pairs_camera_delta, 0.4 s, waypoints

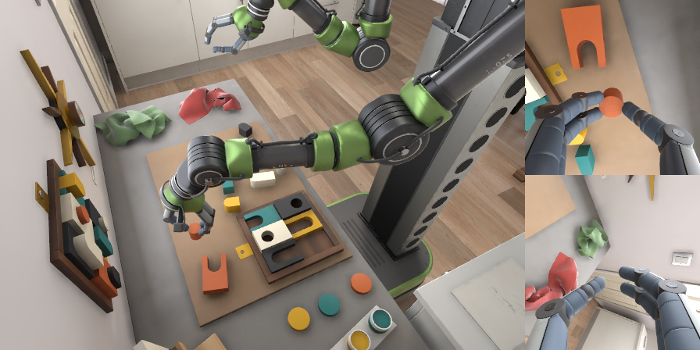R -139 -376 936, -86 33 39, -51 -57 -64, 17, tips 0 -17 145, 12 16 146, -12 17 147. L -163 122 774, 4 66 75, -100 0 5, 22, tips 0 20 144, 12 -19 146, -12 -19 146. Base. Camera 1542, -1 -65 -76

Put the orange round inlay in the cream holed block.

R: position x=+0 y=+0 z=+0 grip=-1 thumb thumb_x=+0 thumb_y=+0 thumb_z=+0 index index_x=+0 index_y=+0 index_z=+0 middle middle_x=+0 middle_y=+0 middle_z=+0 | L: position x=+122 y=-6 z=+5 rotation rx=+0.0 ry=+1.7 rz=+1.5 grip=-15 thumb thumb_x=+0 thumb_y=-8 thumb_z=-3 index index_x=+0 index_y=+7 index_z=-2 middle middle_x=+0 middle_y=+6 middle_z=-2 | base forward=+0 left=+0 turn_left=+0.0
